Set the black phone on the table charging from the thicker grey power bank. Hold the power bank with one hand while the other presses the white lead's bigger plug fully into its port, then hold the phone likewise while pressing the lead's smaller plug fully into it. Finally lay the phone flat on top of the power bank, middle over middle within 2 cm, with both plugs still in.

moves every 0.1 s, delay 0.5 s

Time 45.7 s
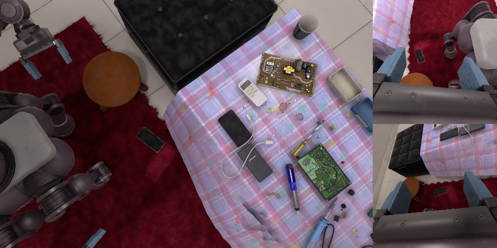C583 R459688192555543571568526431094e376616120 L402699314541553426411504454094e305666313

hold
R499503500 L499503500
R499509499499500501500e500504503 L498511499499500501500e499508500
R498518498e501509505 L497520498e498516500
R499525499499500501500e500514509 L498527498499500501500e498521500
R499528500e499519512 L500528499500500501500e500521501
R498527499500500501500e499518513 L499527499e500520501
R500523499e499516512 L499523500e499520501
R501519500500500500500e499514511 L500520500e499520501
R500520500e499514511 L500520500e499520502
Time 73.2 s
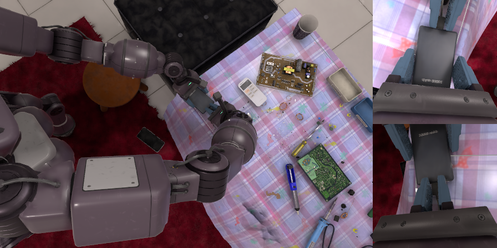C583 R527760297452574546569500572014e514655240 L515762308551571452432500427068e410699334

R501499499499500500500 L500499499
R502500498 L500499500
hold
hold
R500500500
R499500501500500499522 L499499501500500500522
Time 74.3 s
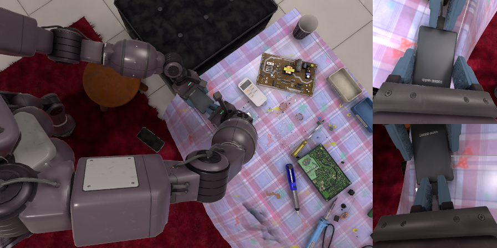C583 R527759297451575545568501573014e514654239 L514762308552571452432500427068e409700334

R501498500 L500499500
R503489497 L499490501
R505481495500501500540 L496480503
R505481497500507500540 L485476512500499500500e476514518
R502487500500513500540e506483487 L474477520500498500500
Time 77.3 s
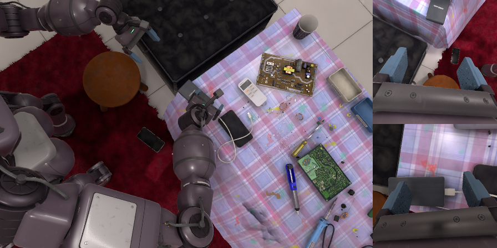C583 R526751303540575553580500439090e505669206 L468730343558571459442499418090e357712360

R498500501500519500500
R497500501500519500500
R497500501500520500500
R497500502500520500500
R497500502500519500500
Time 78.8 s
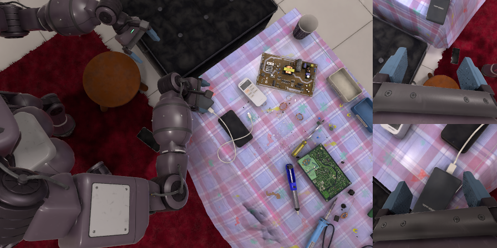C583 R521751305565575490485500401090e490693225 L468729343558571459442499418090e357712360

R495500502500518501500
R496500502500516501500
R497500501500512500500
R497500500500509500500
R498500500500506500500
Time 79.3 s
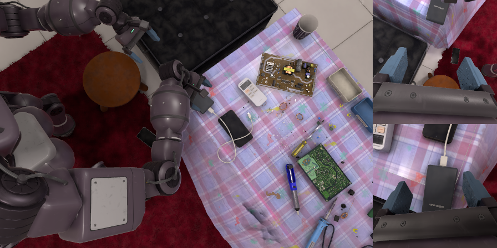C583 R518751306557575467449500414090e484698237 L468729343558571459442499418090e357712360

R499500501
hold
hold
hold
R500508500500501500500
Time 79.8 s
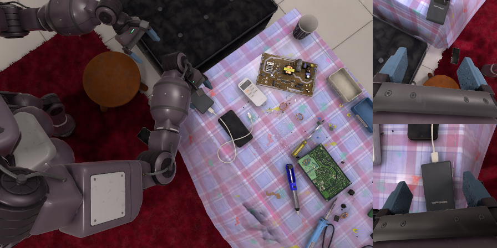C583 R517751306548576456432500426090e481699243 L468729343558571459442499418090e357712360

R500515499
R499520500
R499519500
R500515500500500500500 L500500500
R501511500
R500507501
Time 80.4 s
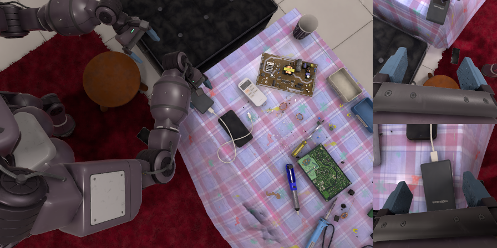C583 R517753306548575455431500427090e480700244 L468729343558571459442499418090e357712360

R499504500
R500502500
hold
hold
R500500500500500500466
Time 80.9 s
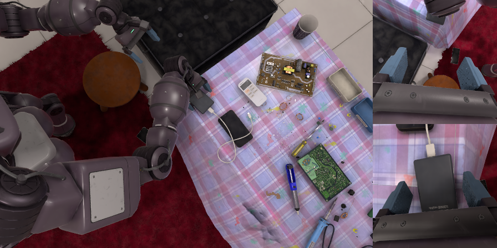C583 R517761306548575455431500427090e478701246 L468730343558571459442499418090e357712360

hold
hold
hold
hold
hold
R500498500
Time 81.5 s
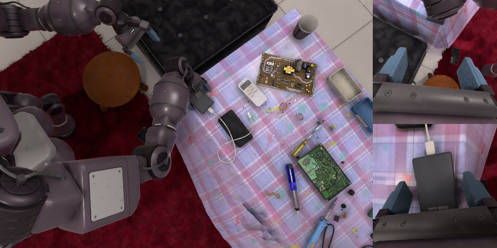C583 R517762306548575455431500427090e477701246 L468730343558571459442499418090e357712360

R500489500
R502479497500501500500
R514479487500504500500
R526486475500508500500
R535493467500511500500
R539495463499512500500
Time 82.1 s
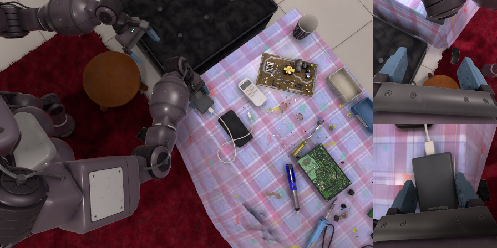C583 R517762306548575455431500427068e478701246 L468730343558571459442499418090e357712360

R541497462499512500500
R541497462500511500500
R540497461500510500500
R539498460500508500500
R536500459
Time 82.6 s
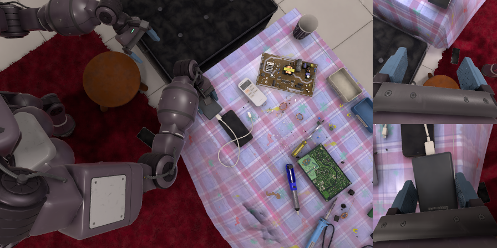C583 R528754295542575449423500436068e484697238 L468730343558571459442499418090e357712360

R535501457500500499500
R534502455500496499500
R532502455500494500500
R530502457500494500500
R529502460500494500500
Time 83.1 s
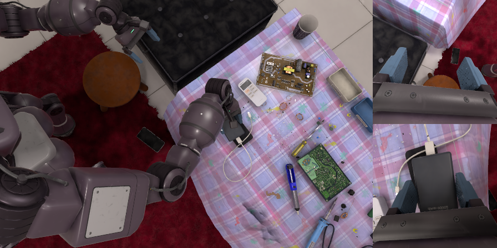C583 R549753275532575442413499451068e491692230 L468730343558571459442499418090e357712360

R524501467500495500500
R518501474500496500500
R512501483500497499500
R507500490
R503499496500499500500
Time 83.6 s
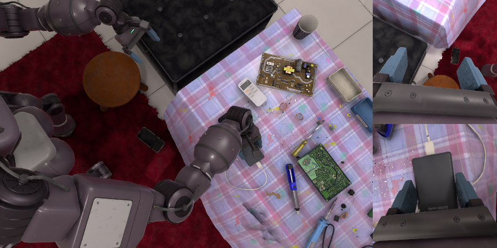C583 R566754252536575445417500445068e495687217 L468730343558571459442499418090e357712360

hold
hold
hold
R506503497502500501500
R512506494503500502500
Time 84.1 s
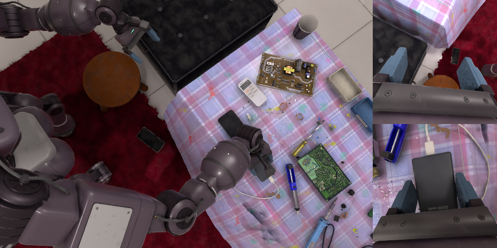C583 R573755241540575447420500440068e496686213 L468730343558571459442499418090e357712360

R514508493503500502500
R512509495503500501500
R508510496502500501500
R503509499
R500507500
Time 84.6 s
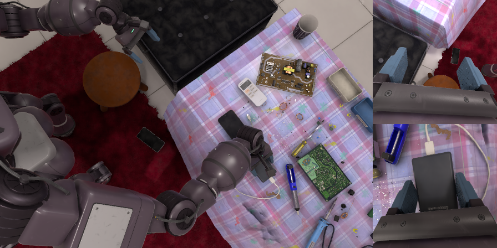C583 R575756240539576448420500440068e496685215 L468730343558571459442499418090e357712360

R500505500500500500526
hold
hold
R500502500500500500500
hold
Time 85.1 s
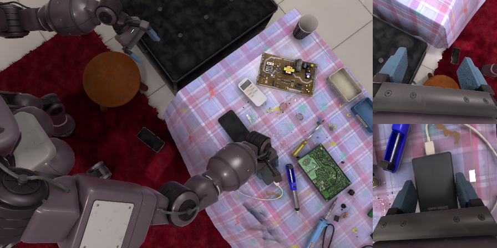C583 R579761238537579451420500440068e497685220 L468730343558571459442499418090e357712360

hold
R499499499
R499491499
R498482502
R492478511
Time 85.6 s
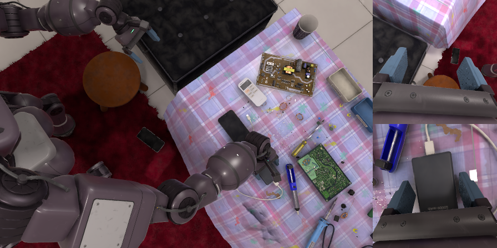C583 R580762238537579451420500440086e497685221 L468730343558571459442499418090e357712360

R484483522499500499500
R478490533498500499500
R473495540498501499500
R471497542498501499500
R471497542498500499500
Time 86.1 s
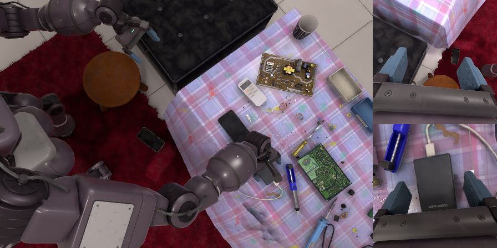C583 R579757239537579451420500440094e497684216 L468729343558571459442499418090e357712360

R473497539498500499500
R475498536498500499500e497505518
R480499529499500499500
R485499522499500499500
R490499514
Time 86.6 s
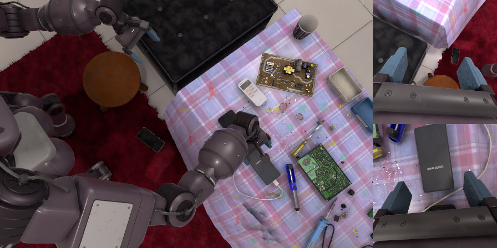C583 R566753257538577448420500440094e494688221 L468730343558571459442499418090e357712360

R494499508
R498500503
hold
hold
hold
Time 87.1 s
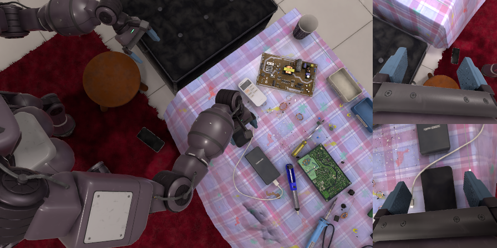C583 R556752272540575447420500440094e493690227 L468730343558571459442499418090e357712360

R500510500500501500494
R500520501
R499523501
R500517500
R500512500
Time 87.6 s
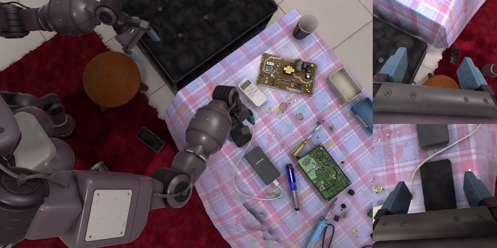C583 R554752274540574447420500440094e493691229 L468730343558571459442499418090e357712360

R500508500
R500504500
hold
R500500500500500500473
hold
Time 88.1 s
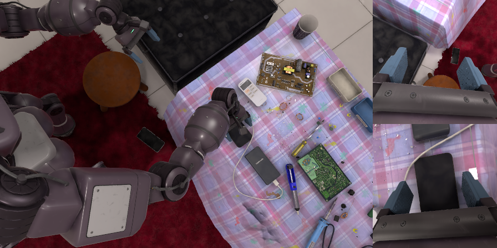C583 R554760274539574446419500441088e491692233 L468730343558571459442499418090e357712360

hold
hold
R499500501
R494499506
R488498511
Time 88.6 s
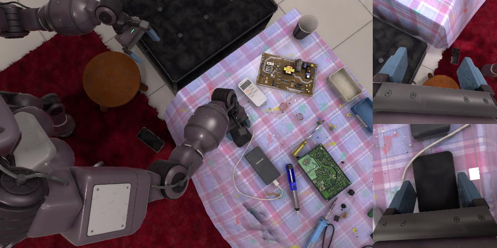C583 R554762274540574446419500441073e490693234 L468730343558571459442499418090e357712360

R483497516500498500500
R478496520500496500500
R471496525500493500500
R465495529500490500500
R461495532500487500500
R459495533500486500500
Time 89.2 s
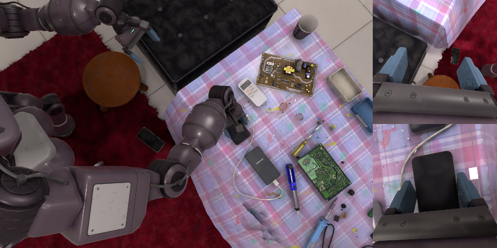C583 R551761278540574446420500441072e489693235 L468730343558571459442499418090e357712360

R463497529500487500500
R469498524500489500500
R480503516500493500500
R488508510500496500500
R495509504
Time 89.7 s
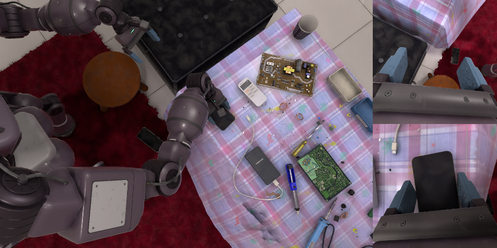C583 R531759294550574455433500426072e484698236 L468730343558571459442499418090e357712360

R498507502500499500520
hold
hold
hold
hold
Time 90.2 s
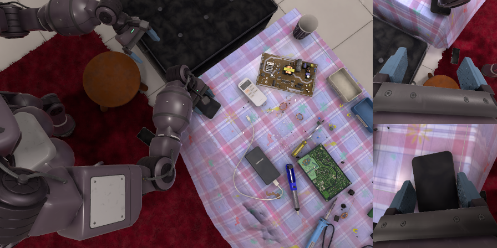C583 R521761301555574461442500418072e480700238 L468730343558571459442499418090e357712360

hold
R501499500
R501489499
R501480499500499500460
R506480499500493500460
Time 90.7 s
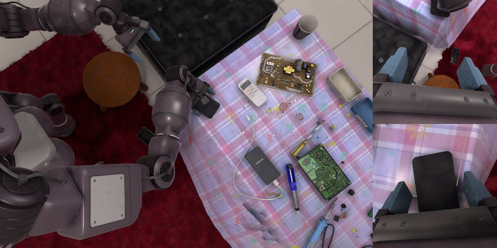C583 R521762302555574462443500418092e480700239 L468730343558571459442499418090e357712360

R510488498500487500460
R514494497500483500500
R515498497500481500460
R516499497500480500460
R515500497500480500472
R515499498500480500500
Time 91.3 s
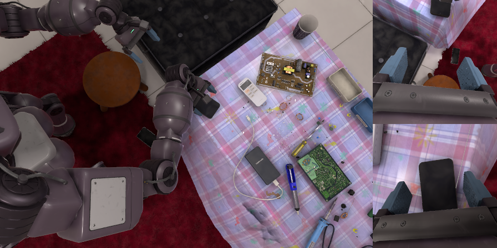C583 R523755301557574465448500414092e483699236 L468730343558571459442499418090e357712360

R514499497500481500500
R515499497501481500500
R515499497501480500500
R514499498500480500500
R513499498500481500500
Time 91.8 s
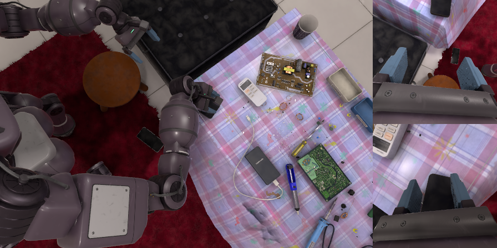C583 R532754300566574489484500401041e490693223 L468730343558571459442499418090e357712360

R514498497500481500500
R514499497500480500500 L501501499500500500504
R514499497500480500500 L508503493
R513499497500481500500 L517507487
R513499497501481500500 L526511479
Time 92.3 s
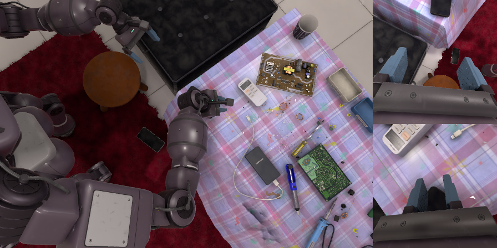C583 R539754299566574511516500401030e495687216 L468730343558571459442499418090e357712360

R513499497501480500500 L532514475
R513499496500480500500 L537516470501499500500e535500481
R513499497500480500500 L540516468e538498480
R512499497500481500500 L541517467e539496478
R512500496500481501500 L541518467e540495476
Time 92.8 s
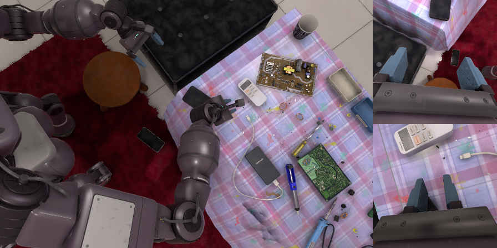C583 R546753297559574533549500413030e500679209 L473732340558571459442499418093e360712358

R512499496500480501500 L541517467e540492476
R512499496500481500500 L540517468e540489476
R512499496500483500500 L536515472e537487479
R510499496500484500500 L530513475e532486481
R511498496500484500500 L526511479e529485483
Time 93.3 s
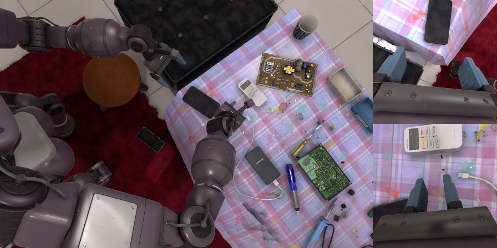C583 R553753295541574553579500438030e508666208 L496741322558571459443500418094e383711345

R511500495500483500500e507485528 L524510481e527485485
R511500495499482500500e504494524 L519509486
R509501494499482500500 L512506491
R509498497500485500500 L506501495
R506500497499489500500
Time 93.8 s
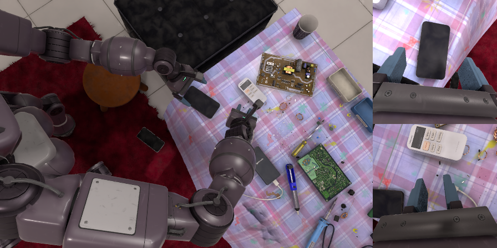C583 R559752294525574563593500463030e515653217 L512749309558571459443500418094e399706336

R504501498499493501500
R502500499500496500500
R501500500500498500500 L500500500
hold
hold
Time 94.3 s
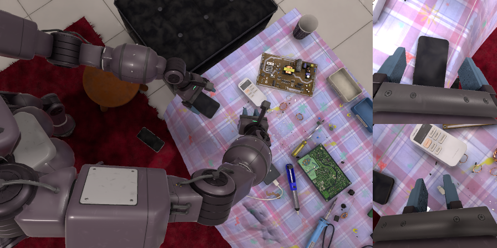C583 R564752292504574567600500494030e516650230 L520752303558571460443500418094e409700331

hold
R502511500501499500497 L500510501
R503521500502497500500 L500521501500499500500
R501525500 L500524501
R501518500 L501518501
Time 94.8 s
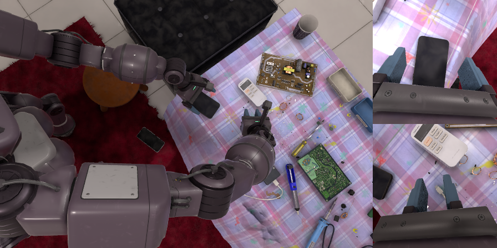C583 R565752291501574567600500498030e516651231 L520752303558571460443500418094e409700331

R500511500 L500511501
R500509500 L500508500
hold
L500501500
hold
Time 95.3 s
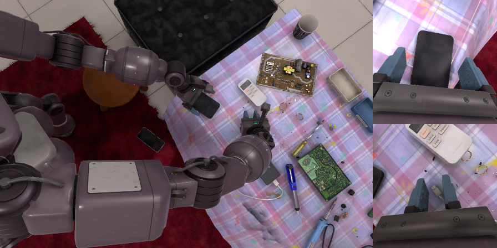C583 R566760291499573568600500501027e512662236 L520760303558571460444500417094e412698329

R500502500500500500473 L500501500500500500467
hold
hold
hold
hold
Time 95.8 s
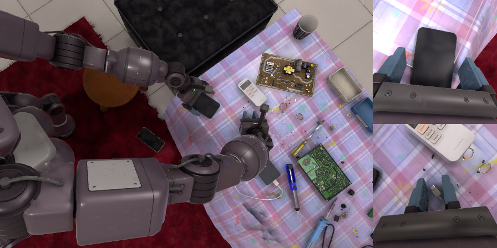C583 R565761291500573568600500501027e510665237 L520762303559571460444500417094e413698328

L500501498500500500500
hold
hold
R498497499
R497487497500499500500
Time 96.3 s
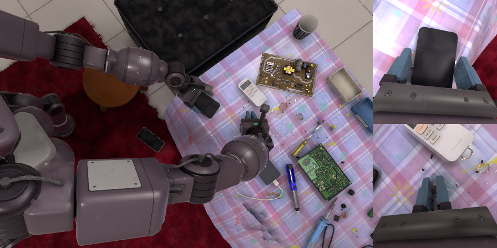C583 R566761291500573568600499501009e510665237 L520762304559570460444500417072e413698328

R495481496500495500500 L500498498500501500500
R489484495500489500500 L500492496500502500500
R482494495500484501500e504490499 L501488493500504500500
R480498494501482500500e502495503 L502487490500507500500
R479500496500481500500e500499504 L502490489500507500500
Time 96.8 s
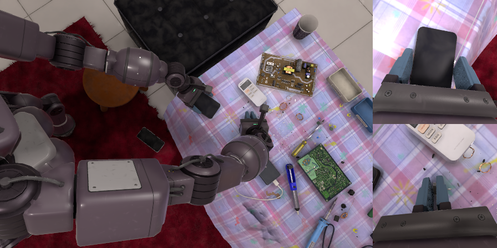C583 R565760291499573568600500501009e512662235 L520762303559571460444500417072e413698328

R479500495500481500500e500500504 L501493492500505500500
R479501494500481500500e500501504 L500497496
R480501495500480500500e500501505
R480501495500480501500e500501506
R480500494500481501500e500499506
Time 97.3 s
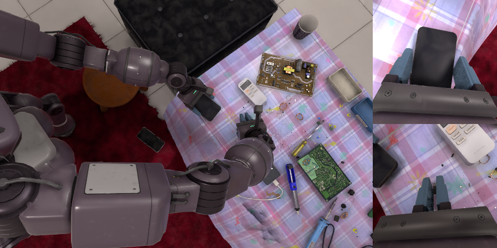C583 R557755288481573566596499528009e514656233 L520757299555571456437500422072e414697328

R481500494500482500500e500499504
R482499495500483500500e499500501
R482501497500486500500
R483502502500490500500
R487500505500494500500
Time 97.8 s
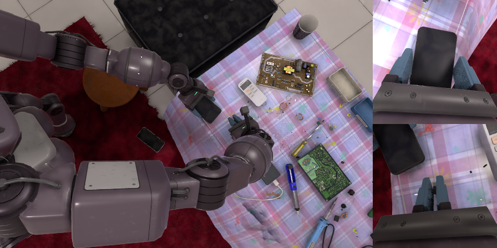C583 R547756285461573556582500557009e514656235 L520757298554571455436500423072e414697328

R490499506
R494500504
hold
hold
hold
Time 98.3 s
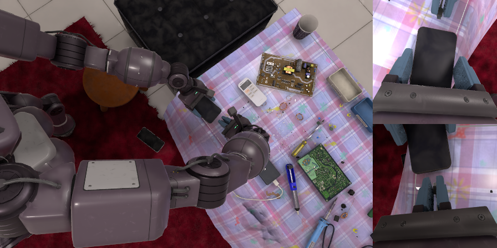C583 R538756285449573545566499575009e514655236 L521757298554571455436500423072e414697328

R499500501502501503500
R499500502503503505500
R499500502504505506500
R499499503504505505500
R498500503503503503500
R497501503
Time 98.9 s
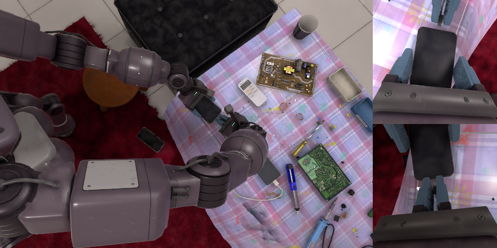C583 R536756286448573545565500576009e515655236 L521757298554571455436500423072e414696328

R497501502
R497501501
R497502500
R496503499
R496502499
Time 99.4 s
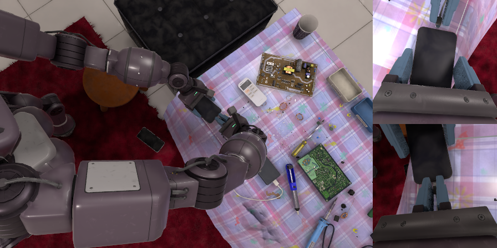C583 R535756287446566552570501571009e513658235 L521757298554571455436500423072e414697328

R496501498500499500500
R496500499498497498500
R496500501496496496500
R497499502495495495500
R497499502496495496500
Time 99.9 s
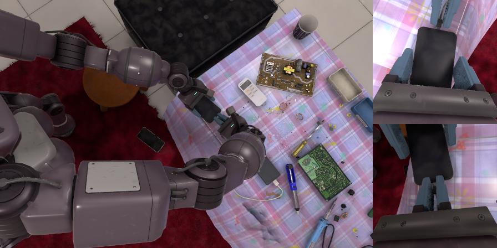C583 R534757287446566553570500571009e513658235 L520757299554571455436500424072e414697328

R498499503
R497499504
R497499504500499501500
hold
hold
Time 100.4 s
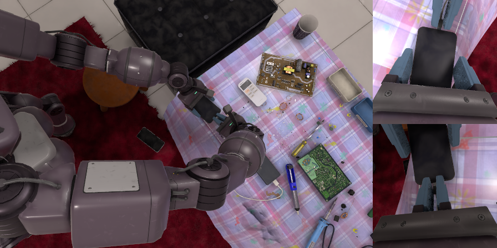C583 R533756287448571547567500574009e515655235 L520757299553571454435500424072e414697328

hold
R497499503 L503499497
L504499496
R496499504501500502500
R494499504502500502500 L503500496
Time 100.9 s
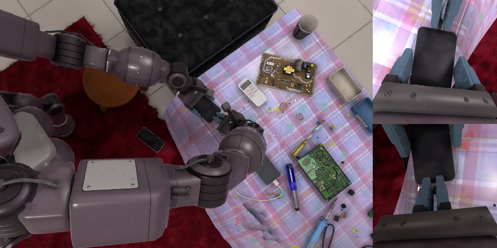C583 R534756288448573544565500576009e515653237 L520757299554571455436500423072e413697328

R494499505 L504500496
R494499506502499503500 L505499495
R493499506
R492500506 L504499495
hold
R493499506 L504499495
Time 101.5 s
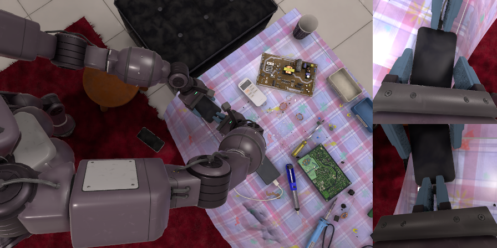C583 R533756288448573545565500576009e515653236 L521757299554571455435500424072e414696328

R495499504 L502499497
R497499502501500501500 L501499498
R500500500500500500500 L500499499
R502500499499500499500 L500499500
R502500498 L499499500
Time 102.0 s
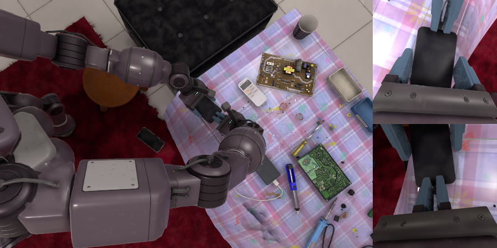C583 R533756288448573545565500576009e515654237 L521757298553572455435500424072e415696328

hold
hold
hold
R501500500
R500500501500500500521
